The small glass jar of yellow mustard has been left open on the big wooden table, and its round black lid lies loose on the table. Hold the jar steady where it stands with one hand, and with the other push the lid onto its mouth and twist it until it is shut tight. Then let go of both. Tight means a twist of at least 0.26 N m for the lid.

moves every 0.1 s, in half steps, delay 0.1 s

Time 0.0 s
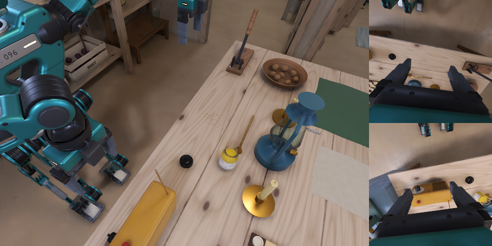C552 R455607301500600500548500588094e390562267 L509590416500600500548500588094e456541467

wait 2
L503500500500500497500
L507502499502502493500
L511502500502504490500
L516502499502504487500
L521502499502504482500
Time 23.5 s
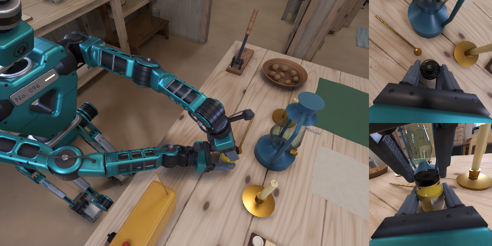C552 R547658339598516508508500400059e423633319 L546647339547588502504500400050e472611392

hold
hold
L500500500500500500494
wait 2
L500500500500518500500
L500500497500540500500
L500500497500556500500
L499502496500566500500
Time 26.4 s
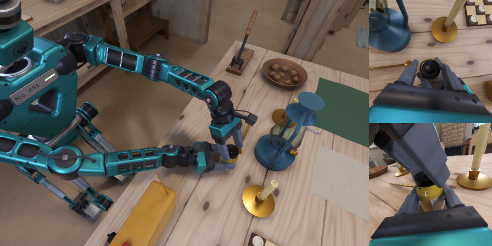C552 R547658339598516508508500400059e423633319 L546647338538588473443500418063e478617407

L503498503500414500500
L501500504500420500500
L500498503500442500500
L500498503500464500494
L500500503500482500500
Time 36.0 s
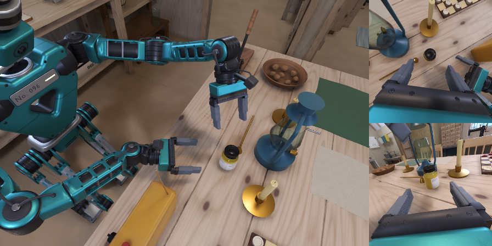C552 R517652337598516508508500400094e410629284 L540623349518588457408500462081e480607417

hold
hold
hold
hold
hold
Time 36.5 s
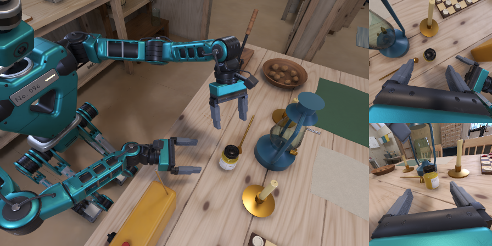C552 R517652337598516508508500400094e410629284 L540623349518588457408500462081e480607417

done
